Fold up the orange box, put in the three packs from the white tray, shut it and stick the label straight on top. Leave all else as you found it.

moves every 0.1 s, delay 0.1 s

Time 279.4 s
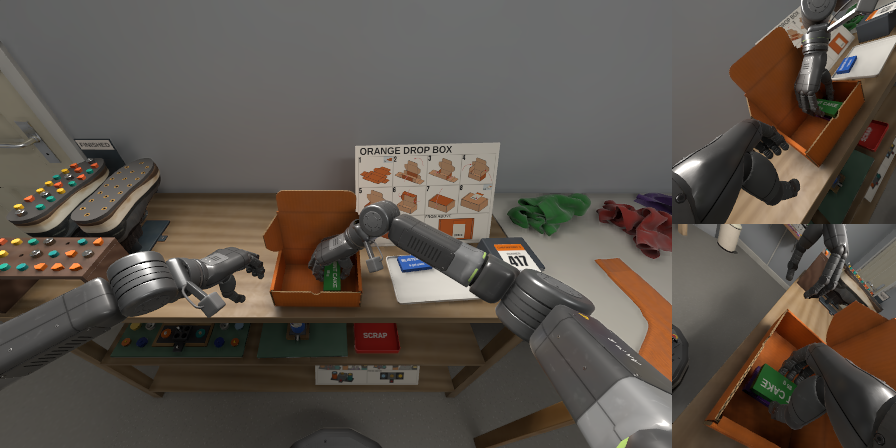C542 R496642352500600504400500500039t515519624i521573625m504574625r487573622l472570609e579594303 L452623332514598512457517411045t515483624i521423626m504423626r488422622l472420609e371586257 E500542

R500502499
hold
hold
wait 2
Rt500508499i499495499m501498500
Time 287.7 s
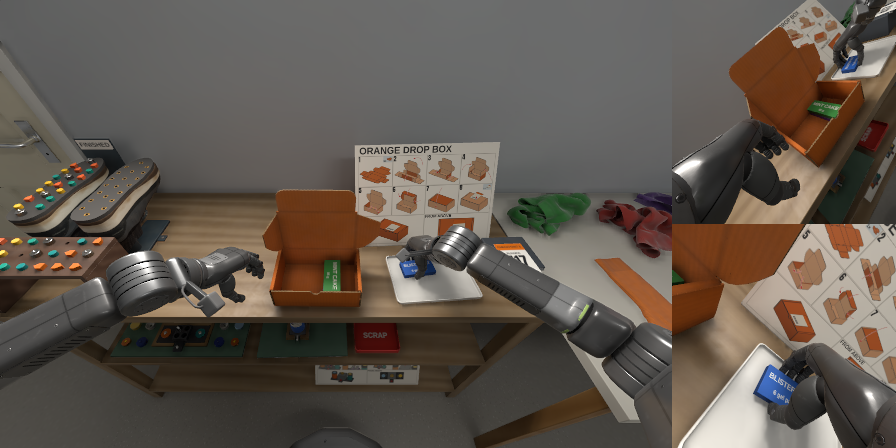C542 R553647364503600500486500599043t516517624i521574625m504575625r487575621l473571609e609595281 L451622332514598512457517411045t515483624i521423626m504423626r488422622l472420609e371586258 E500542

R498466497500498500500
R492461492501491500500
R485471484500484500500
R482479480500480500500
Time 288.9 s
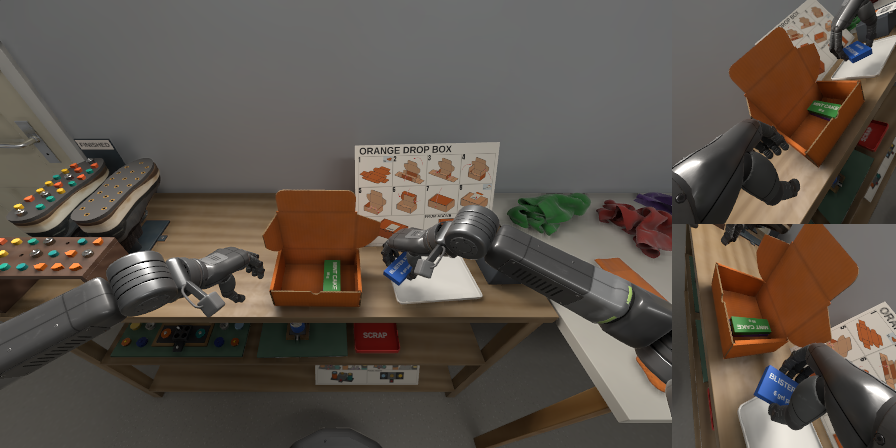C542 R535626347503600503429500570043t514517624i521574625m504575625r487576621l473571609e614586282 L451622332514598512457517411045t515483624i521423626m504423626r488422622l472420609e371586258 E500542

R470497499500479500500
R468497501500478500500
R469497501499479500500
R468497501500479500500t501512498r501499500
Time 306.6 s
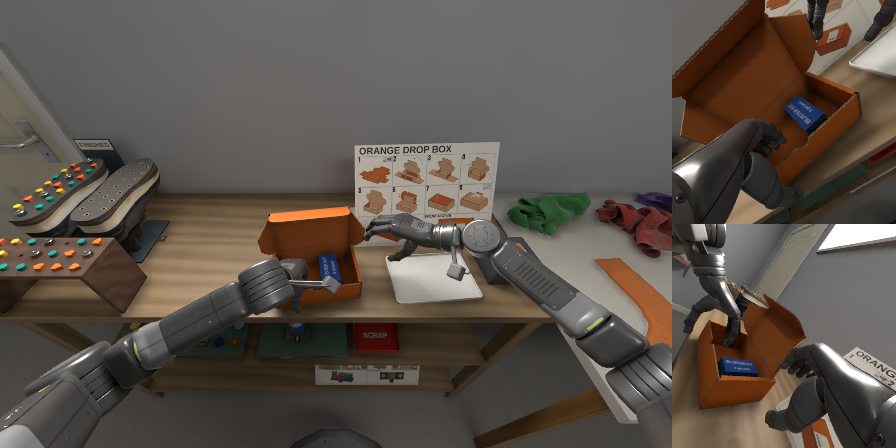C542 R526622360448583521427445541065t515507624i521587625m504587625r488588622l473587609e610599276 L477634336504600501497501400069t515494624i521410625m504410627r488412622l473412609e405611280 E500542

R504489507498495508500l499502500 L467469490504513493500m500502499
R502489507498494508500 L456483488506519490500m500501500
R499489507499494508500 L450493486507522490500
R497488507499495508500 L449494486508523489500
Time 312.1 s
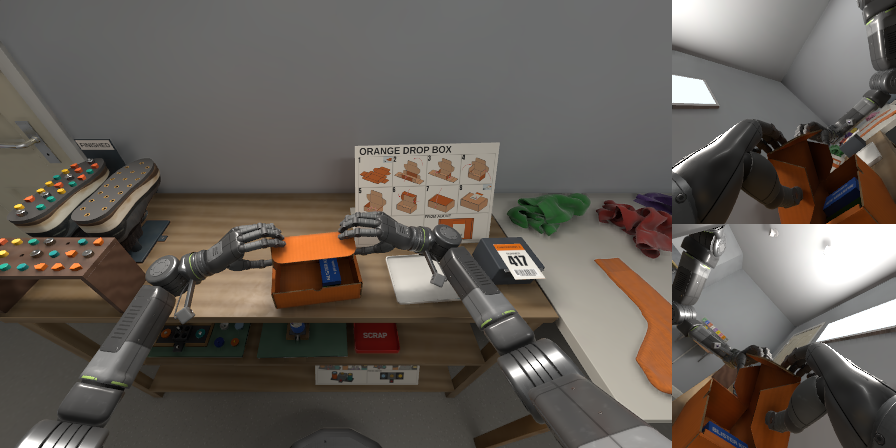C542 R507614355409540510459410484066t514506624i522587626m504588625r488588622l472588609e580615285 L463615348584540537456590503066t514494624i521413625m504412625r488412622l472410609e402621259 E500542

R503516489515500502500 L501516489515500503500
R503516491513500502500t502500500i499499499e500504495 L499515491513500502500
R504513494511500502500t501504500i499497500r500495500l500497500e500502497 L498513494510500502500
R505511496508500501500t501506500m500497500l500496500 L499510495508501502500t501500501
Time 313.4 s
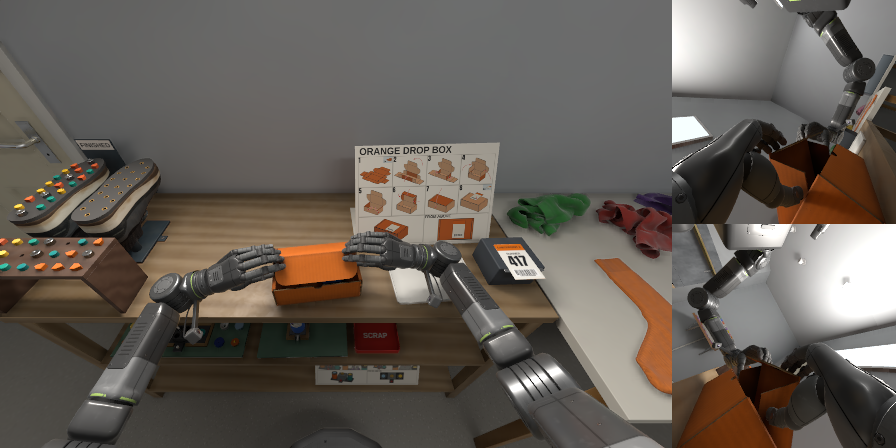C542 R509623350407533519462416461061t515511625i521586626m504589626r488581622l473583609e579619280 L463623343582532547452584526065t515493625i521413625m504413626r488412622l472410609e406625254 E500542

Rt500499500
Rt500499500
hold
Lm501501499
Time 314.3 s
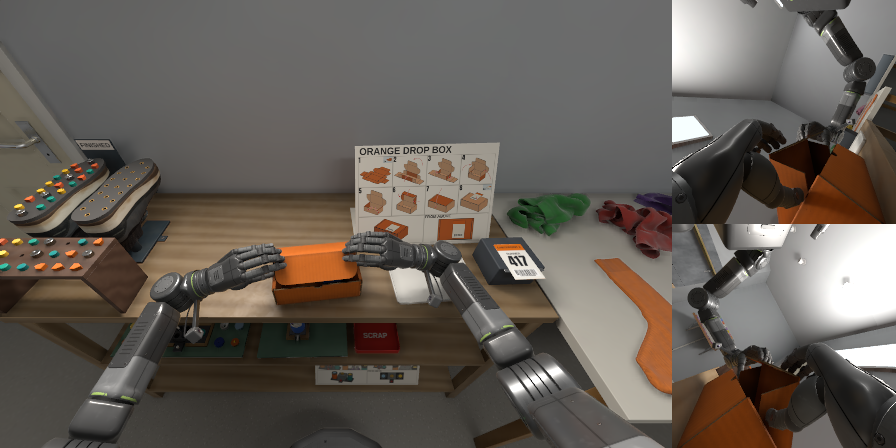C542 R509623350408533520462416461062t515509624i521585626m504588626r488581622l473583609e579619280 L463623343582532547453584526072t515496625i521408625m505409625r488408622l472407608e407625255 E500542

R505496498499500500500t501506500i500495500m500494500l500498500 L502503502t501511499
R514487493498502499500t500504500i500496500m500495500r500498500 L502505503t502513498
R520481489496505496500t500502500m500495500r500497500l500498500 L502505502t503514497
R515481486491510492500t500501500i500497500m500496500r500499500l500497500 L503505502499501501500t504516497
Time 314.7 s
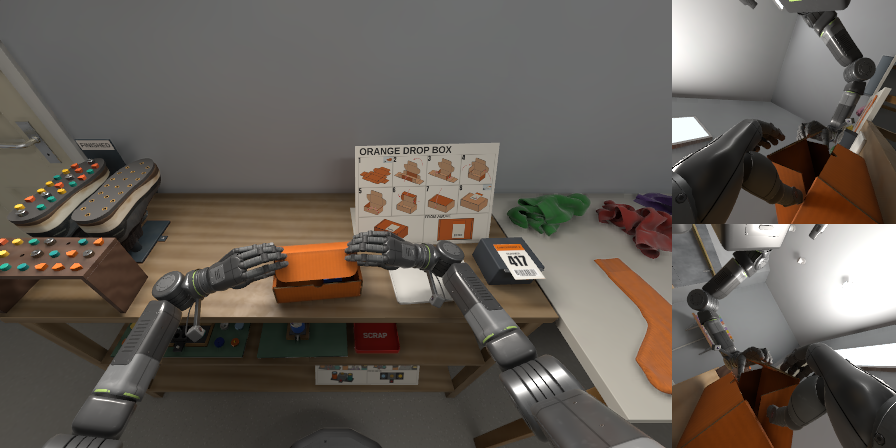C542 R511621349408533520461416462054t515514625i521582626m504584625r488580622l473581609e582619279 L463623344583532546453584527079t512496626i521402625m504402625r488402622l473405607e407625256 E500542

R506483487487515489500t500494500i500504500m500503500r500507500l500507500 L503505501t505518496
R500484488486517487500m500504500l500506500 Lt506519496
R499489492490513491500 Lt507521496
Rl500502500 Lt508522496
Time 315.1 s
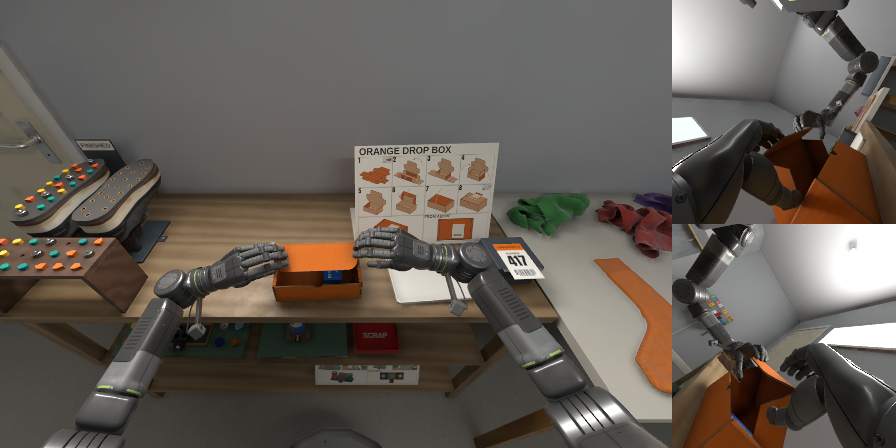C542 R515615345418550529444419483058t515510625i521584626m504584625r488584622l472585609e595618268 L464623345583532546453584527081t511497625i521402625m504402625r488402622l473405607e407625257 E500542

Lt509522495
Lt510523494i501500501
R500500502500500500500 L500500502500500500500t511524494
R500500501 L500500501t511525493
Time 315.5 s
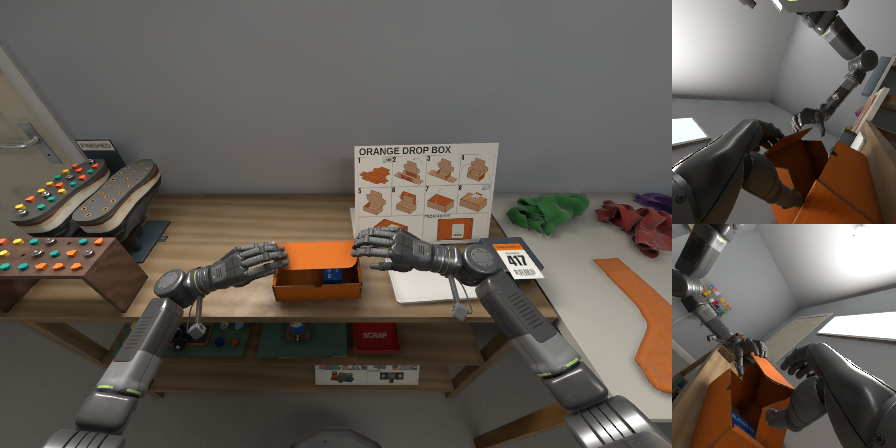C542 R515614344421553532441420489061t515509625i521585626m504585625r488586622l472587609e598618266 L464622345583532546453584528082t512498625i521401625m504402625r488402622l473405607e407625258 E500542

Lt511525492
hold
Lt509522492
R498499500499501499500 L499507500t505511497i500499500m500501500r500502500l499498499
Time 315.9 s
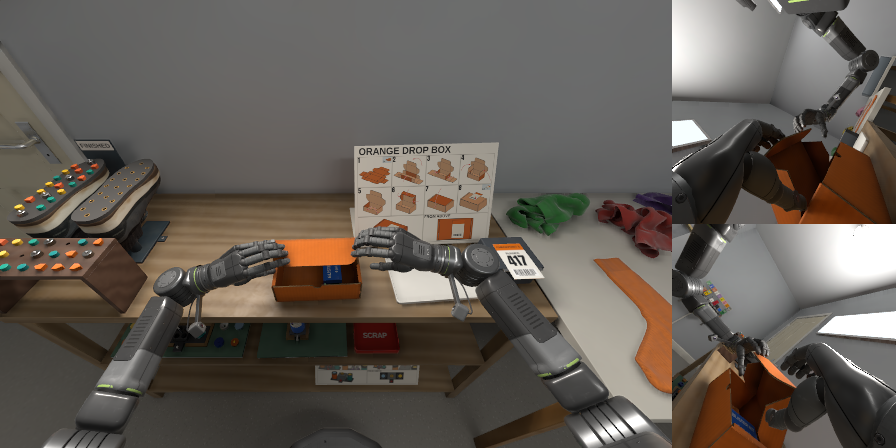C542 R515614344422553532441420489061t515509625i521585626m504585625r488586622l472587609e598617265 L464621345583531546453583529087t515504625i521401626m504402625r488402622l473405607e407625258 E500542

R497494496493507493500 L498512500497500500500t501496501i500503500m500502500r500499500l499497499
R496488492487514487500 L498516500496500501500t501488502i499507501m500504500r500505500l499501500
R496484490485518486500 L500514500t502493501i500506501
R496486491487517488500 L501508500498500500500t504503500i500502500r500505500l500502501
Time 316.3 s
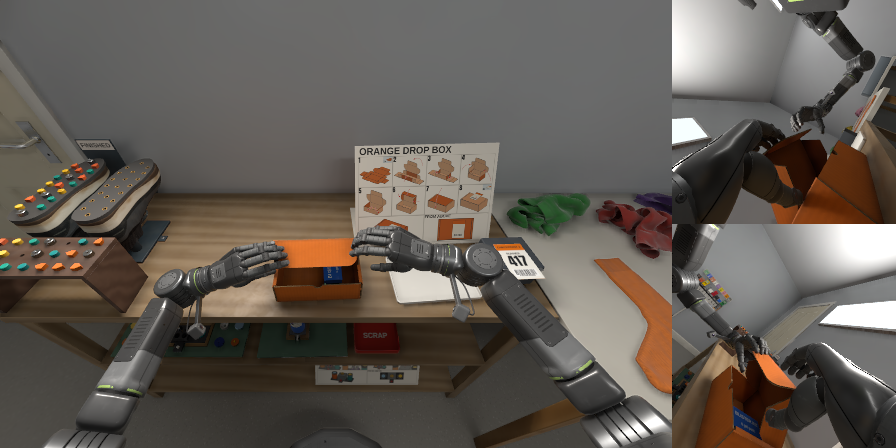C542 R515612343430563533434425501061t515509625i521585626m504585625r488586622l472587609e604613265 L463623345583532546453584527076t511494626i521403626m504402625r488403622l472404607e407625257 E500542

R492490495489515491500 Lr500501500l500501501
R485493499490514494500 L501504500t505510499
R478495501491514496500 Li500499500l500502501
R471495503492516496500e467527514 Lt505510499
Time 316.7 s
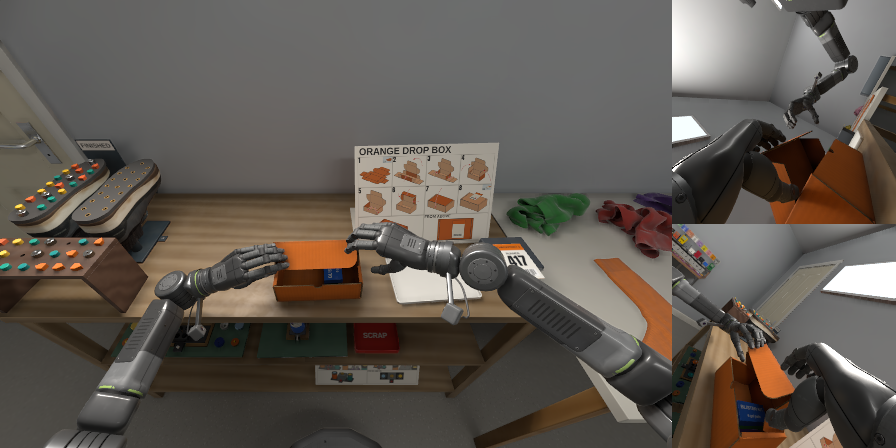C542 R512609340447577535427437527061t515509625i521585626m504585625r488586622l472587609e614599270 L463625345583533546452584527070t510489626i521405626m504404625r488403621l472406608e407625257 E500542

R465495507491520495500 Lm500503500l500502501
R464495509490523495500
R466495509490522496500
R470495508492519497500 Li500500499
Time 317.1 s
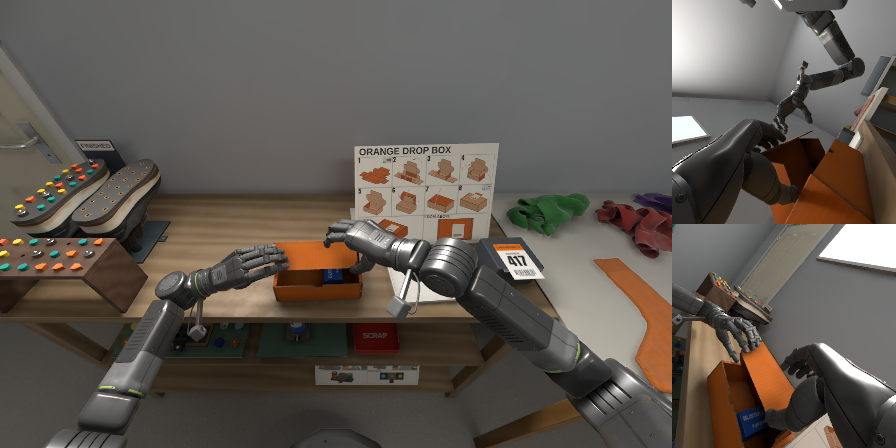C542 R500608342460584537433446552061t515509625i521585626m504585625r488586622l472587609e597612276 L463625345583532545453584527071t509490625i521405626m504405625r488403621l472408608e408625257 E500542

R475497507493515497500 Lt506510499
R484498504496510497500
hold
hold
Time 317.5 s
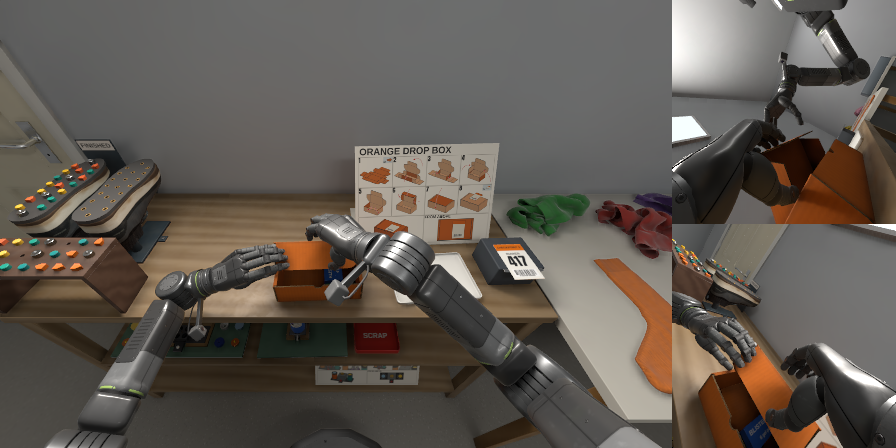C542 R490606344471589536445454570061t515509625i521585626m504585625r488586622l472587609e578617283 L464625345583532545453584527071t510490624i521405625m504404625r488403621l472409608e408625257 E500542

Lt505510500
hold
L501504500498500500500
hold
R500500501 Lm500502500
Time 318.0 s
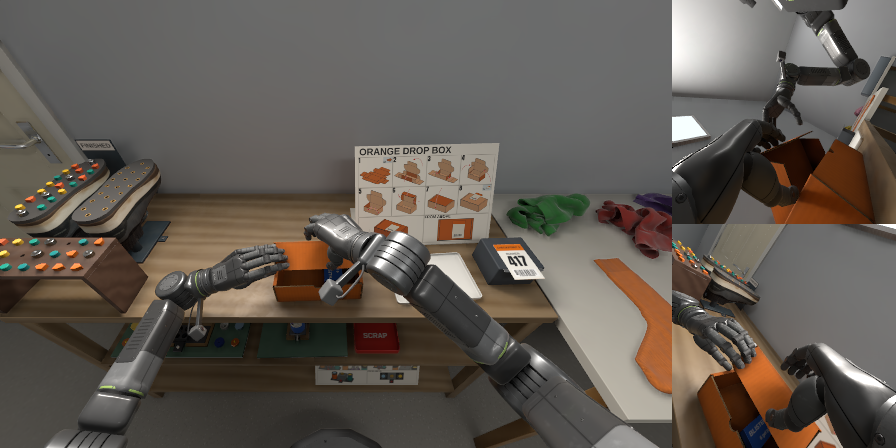C542 R490606344473589536445455570061t515509625i521585626m504585625r488586622l472587609e577618283 L463625345583532545453584527071t509490624i521405625m504405625r488403621l472409608e408625257 E500542

R500501502 Lt506510500
hold
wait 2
R498502503500502501500
R496505506501504501500
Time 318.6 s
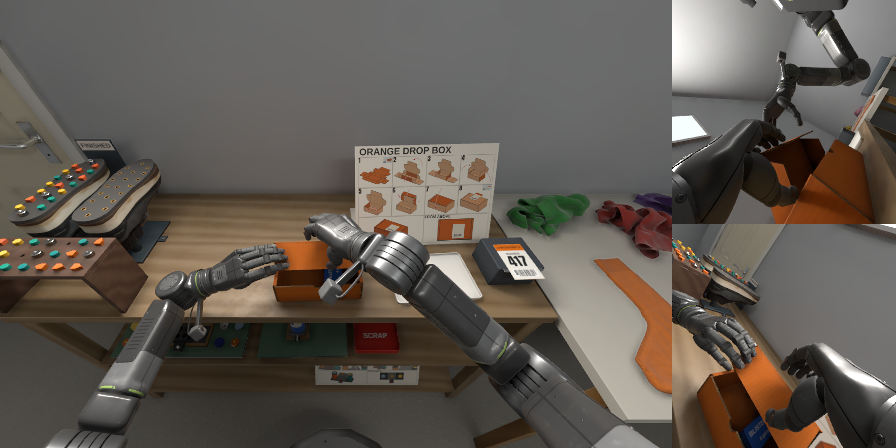C542 R490607345473589536445455570061t515509625i521585626m504585625r488586622l472587609e577618283 L463625345583532545453584527071t509490624i521405625m504405625r488403621l472409608e408625257 E500542

R493508508501506502500
R493509510501506501500
R494511511498505499500
R496512511494503497500
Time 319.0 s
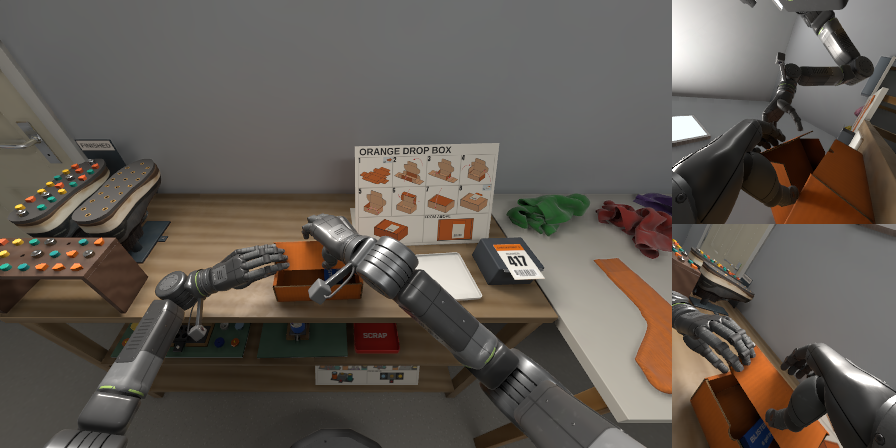C542 R488609347473588539450453573061t515509625i521585626m504585625r488586622l472587609e573620282 L463625345583532545453584527071t509490624i521405625m504405625r488403621l472409608e408625257 E500542

R497511511491501495500
R497511511490500494500 Lt506514500i500498500m500496500r500497500l500492497
R498512511490500493500e495485520 Lt507514500i500499500m500498500r500499500l500494498
R499512509490500494500e500482521 Lt508520499i500498500m500496500r500498500l500494497
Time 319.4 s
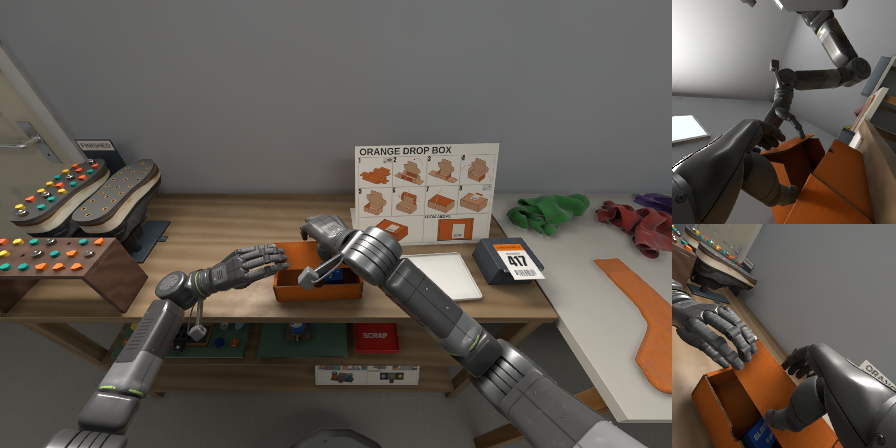C542 R486614351480593530450464579062t515508624i521585626m504585625r488586622l472587609e569618286 L463625345583532545453584526070t509490625i521404625m504405625r488404621l473407608e408625257 E500542

R500511508491500494500e501484518 Lt510522498
R500509507493500496500 Lt511525497
R500506504496500497500 Lt512527495l500500501
Rt499501500 Lt513529494l499500500
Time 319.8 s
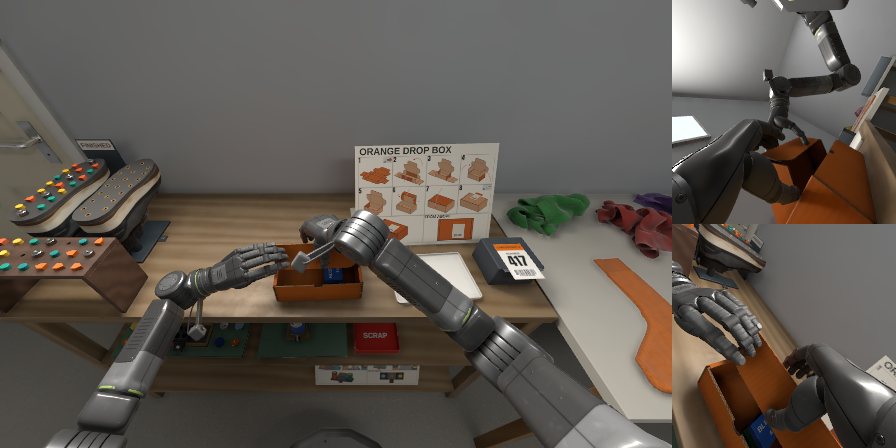C542 R486618354488598518447478582062t516508624i521585626m504585625r488586622l472587609e568612293 L463624345583532545453584527075t510492626i521402625m504402625r488402622l473401605e408625257 E500542

Lt513531493
Lt514532492l500499500
Rt498501500 Lt515534491
R501504500501500501500 Lt516535490
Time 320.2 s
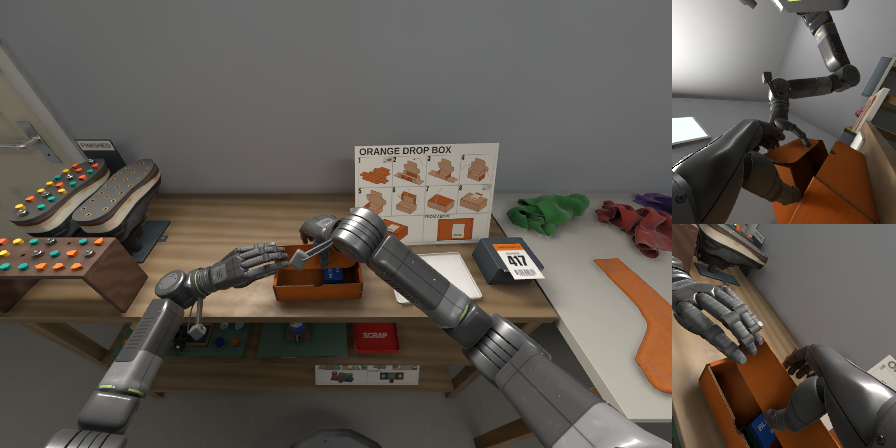C542 R486619354489598517447480582062t516508624i521585626m504585625r488586622l472587609e567611294 L464623345583532545453584527077t511494626i521402625m504402625r488402622l472404606e408625258 E500542

R501509498503500502500t498501500 Lt516536488
R501514494505500504500 Lt516538488
R502517492508499505500t498502500 Lt517538487
R502518489 Lt518536487
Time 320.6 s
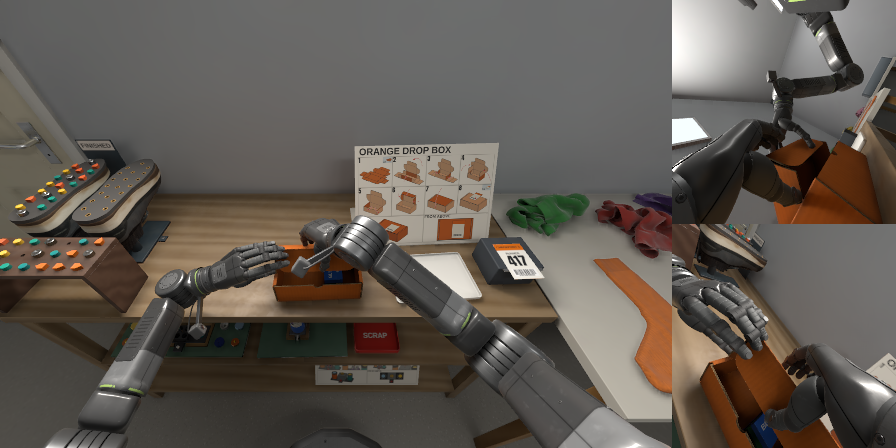C542 R486621353486597521448475582062t516508624i521585626m504585625r488586622l472587609e569614291 L464623345583531545453584528079t512496626i521402625m504402625r488402622l472401605e408625258 E500542

R502516487500499500500t498502500 Lt519536487
R501512486495500497500t497502500 Lt520535487
R501509484493500495500i501495500 Lt520534487
R500509481492500495500i501493500 Lt520533488
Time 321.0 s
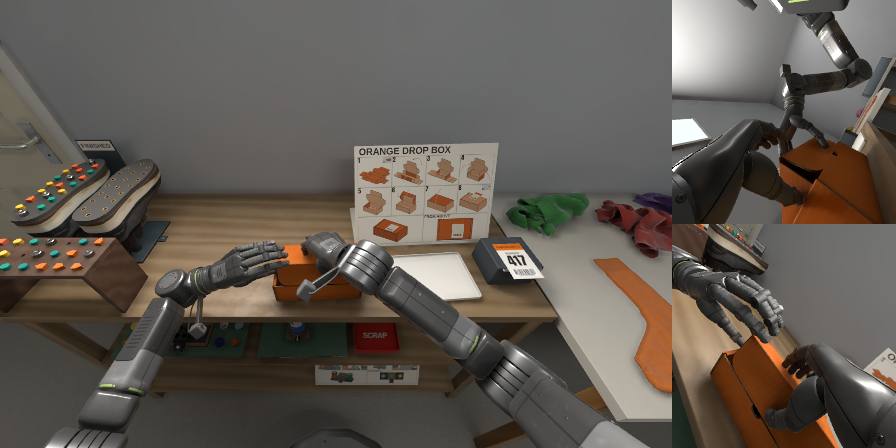C542 R486626348484596524448472581066t515508624i520591625m504588625r488586622l472587609e571618285 L464623345583531546453584528080t513497626i521402625m504402625r488402622l472401605e408625258 E500542

R500512480492499495500i501490500m501495500 Lt520532488
R500516482492498496500i501487500 Lt519531489
R500521486492498496500i502485500m502492500 Lt517530489
R499524488492498496500i502483501m503490501 Lt516529490
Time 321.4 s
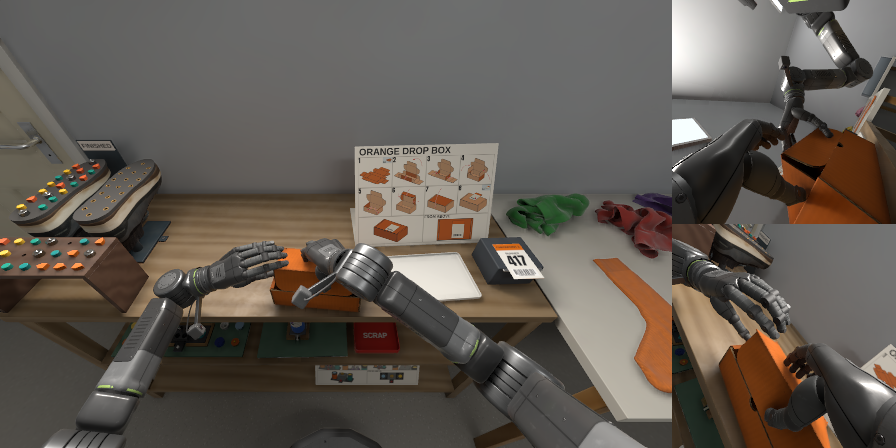C542 R487626343488597519448477583069t517509625i519595624m502591624r488586622l472587609e571619285 L463623345583532546453584528079t518495626i521402625m504402625r488402622l472401605e407625258 E500542

R499527489492498495500t495500499i503479501m503487501 Lt515528491
R499527489t495499499i503476501m504485501 Lt515528491
Ri503474501m504483501 Lt514527491
R500527495t494501500i503473501m503482502 Lt512527492
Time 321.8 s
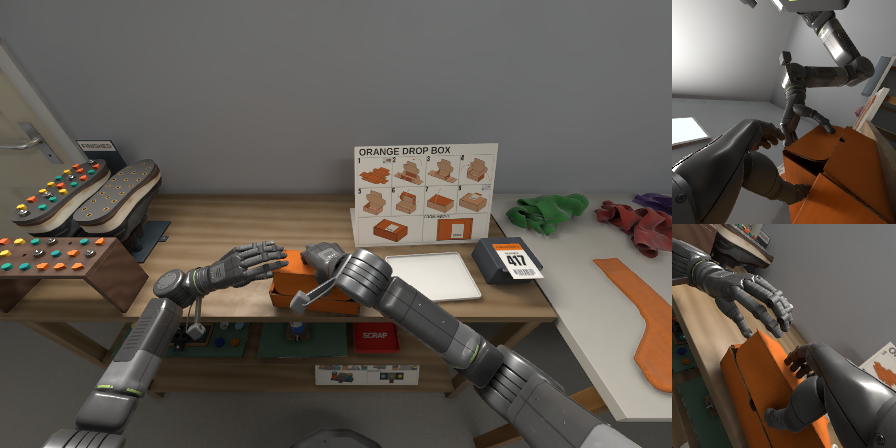C542 R487626341488597519449477583071t517508624i519596624m503593624r488586622l472587609e570620285 L463623345583532546453584527076t522493626i521402625m504402625r488402622l472401605e407625259 E500542

Ri502471500m503481501 Lt511526493
Ri502470500m503481501 Lt510526493
R500527494t493504500i502470499m503481500 Lt509526493
R501520493t493506500i502469499m503480500 Lt508527494
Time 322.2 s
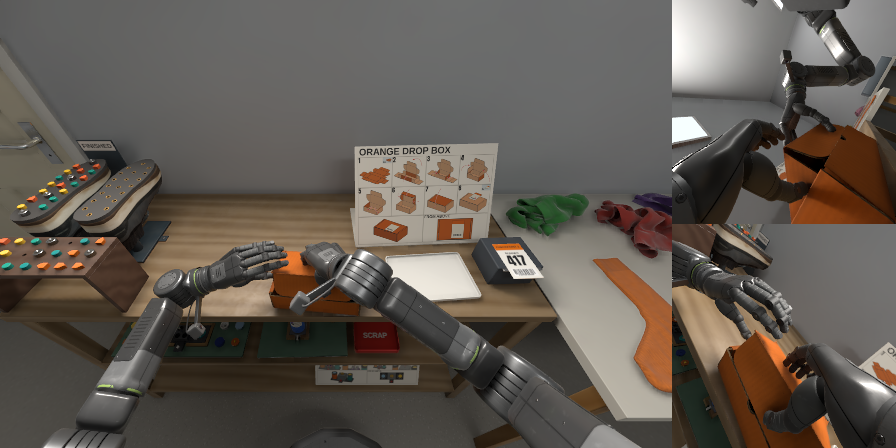C542 R487626341487597520450476583071t517505624i520593625m503590625r488586622l472587609e571620284 L463623346583532546453584527074t523491625i521402625m504402625r488402622l472401605e407625259 E500542

R501512493490496494500i502468498m503480499 Lt505527494
R500502494t492508500i501468497m502480499 Lt502527494
R500492495t491510499i501469496m502482498 L502509502
R500483496t490513499 L500503502t499528495
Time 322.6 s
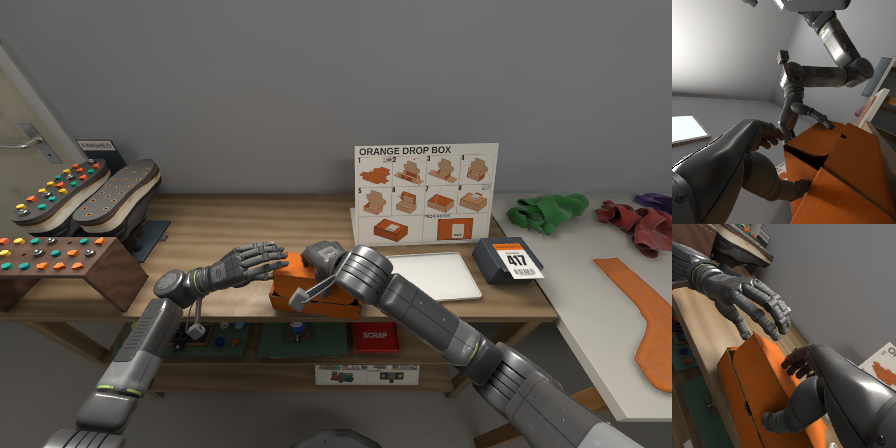C542 R487624340489598517449480584068t518502624i521586626m505583626r488586622l472587609e570619285 L463623345583533545453584526072t525489625i521402625m504402625r488402622l472401605e407625258 E500542

R500476498t491514499m500497498e495485519 L498495501t496528495
R500476500t494511499i500489497m498512500e498483519 L496489502t494527495
R500482501t498505500i501501500m498515501e501485515 L496488501t495521495
R501490500t500501500i501508502e501491509 L497491501t499514496
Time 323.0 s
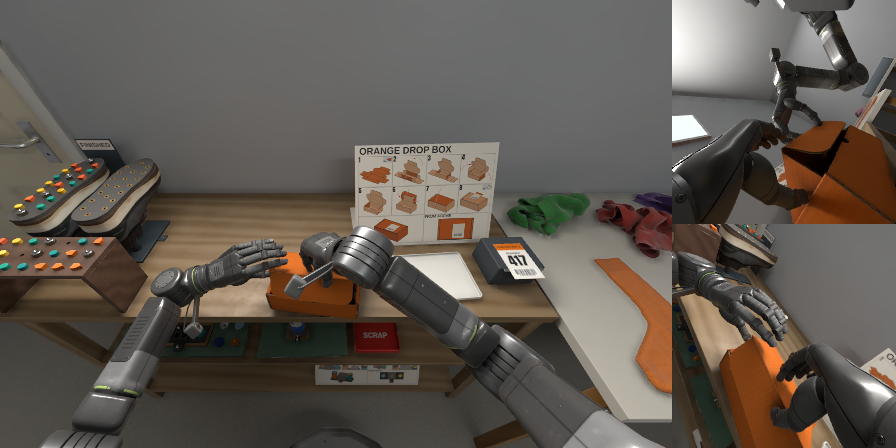C542 R487616338492599512447485583038t509514623i522561622m505574624r488586622l472587609e568614291 L463621344583533545453584526086t519502624i521402625m504402625r488402622l472401605e406625257 E500542

Rt502499500i501512502e501496503 Lt498507497
Rt503497500i498517502m500502500 Lt500497502
Rt504496501i498516501 Lt499491504
Rt504496501i498511501 Lt499490504
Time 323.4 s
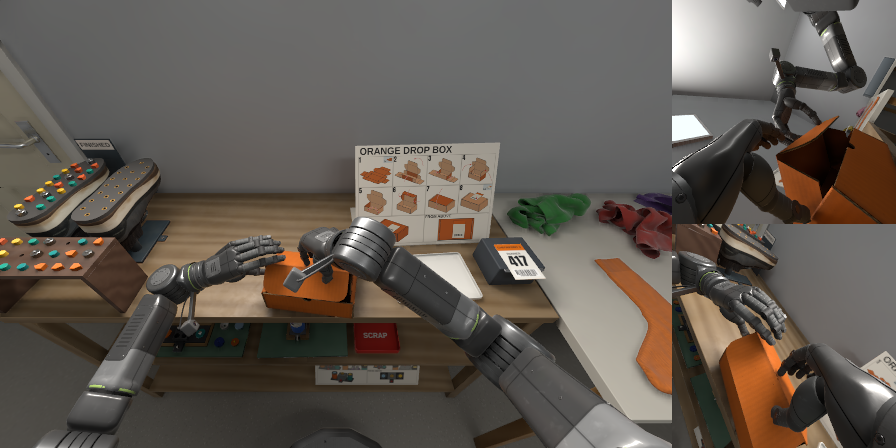C542 R488614338492599511446486583050t510514623i523574625m504585625r488586622l472587609e569612293 L462619345583533545453584525096t516515620i521402625m504402625r488402622l472401605e406624257 E500542

Rt504496501 Lt500494502
Rt503497500 Lt499497501
Rt502497500
hold
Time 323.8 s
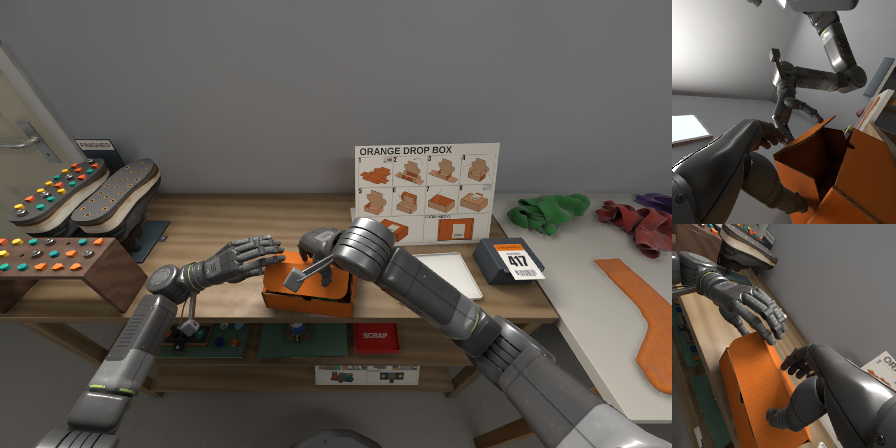C542 R488614338492599511446487583061t515509625i521585626m504585625r488586622l472587609e569612292 L462619345583533545453584526089t516505624i521402625m504402625r488402622l472401605e406624257 E500542

hold
hold
L500499498500504500500t500505499i500497500m500495500r500494500l500496498
R500499499501501500500 L499500496500509500500t500506499
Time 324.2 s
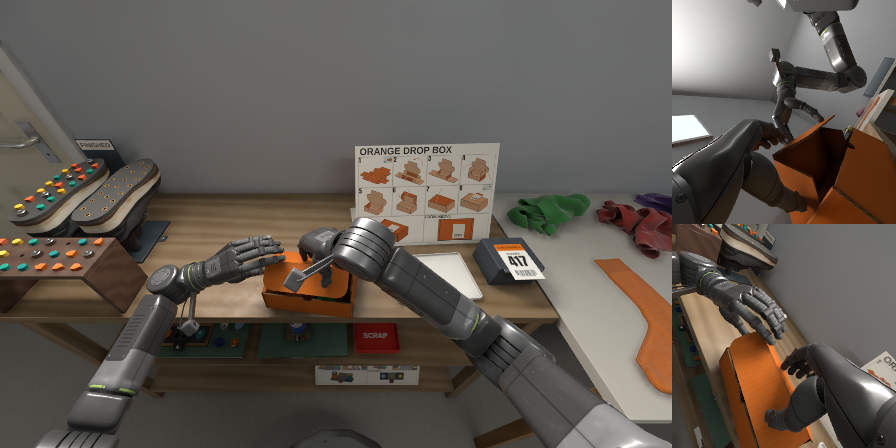C542 R488614338492599511446486583062t516508624i521585626m504585625r488586622l472587609e569612292 L462619344583533545453584526089t515505625i521402625m504401625r488401622l472401605e406624257 E500542

R499497499504503502500 L498500495501513500500t500504499i500496500r500496500
R497495497508506505500t499500500 L497501495501515500500
R496494496512509506500 L498502495501514500500
R494494496514511507500t499501500 L499505496500511500500
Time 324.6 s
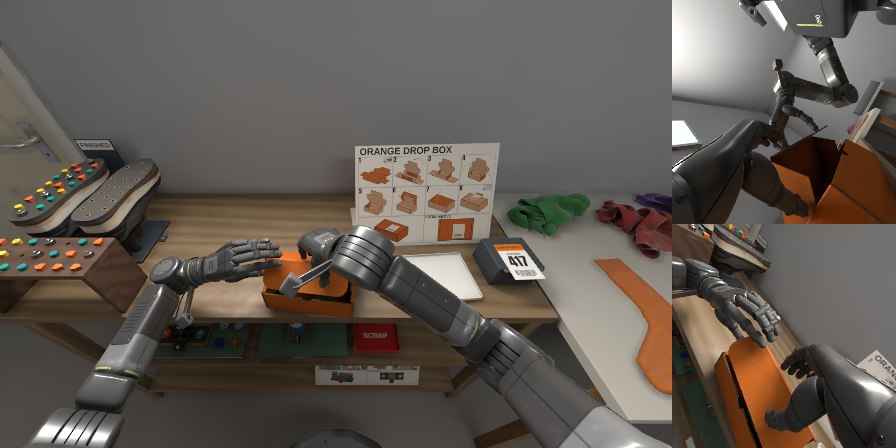C542 R487613337489598518451479585063t515507624i521585626m504585625r488586622l472587609e568613291 L461619342590532530458584534096t515510624i521397625m504397625r488396622l472397603e406622263 E500542

R491496497515510508500 L500509497500507501500
R490500498514507508500 L500510498
R493504502510503505500t500501500 L502509498t503503500
R498506506t500502500 L503506499499500500500t505507499
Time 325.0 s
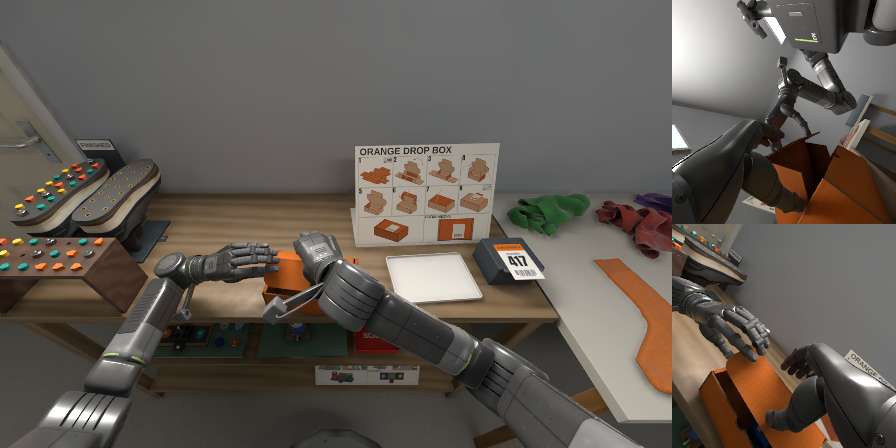C542 R483612338483591538464458584063t515507624i521585626m504585625r488586622l472587609e567618286 L460622341592533523461584538091t511503625i521397625m504397625r488396622l472397603e407620268 E500542

R502508510500500500500 Lt507509498
R502509512497500499500 Lt509511497
R501509513494500498500t501502500 Lt510513497
R501509512492500497500 Lt510514497
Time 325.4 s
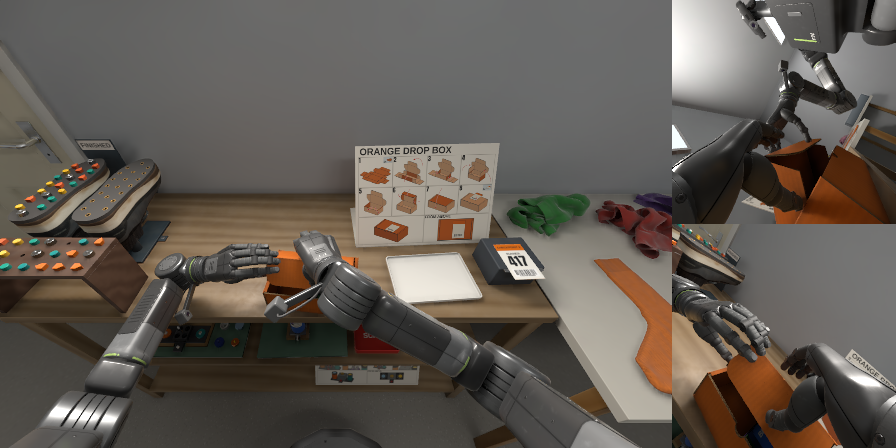C542 R482615341483591537464459584063t514508624i521585626m504585625r488586622l472587609e567619285 L460622341592532523461584539091t510502624i521397625m504397625r488396622l472397603e407620268 E500542

R501507510492500497500 Lt511515496
R501505508494500497500 Lt512515496
R500503506t500502500 Lt513515496
Lt515514496
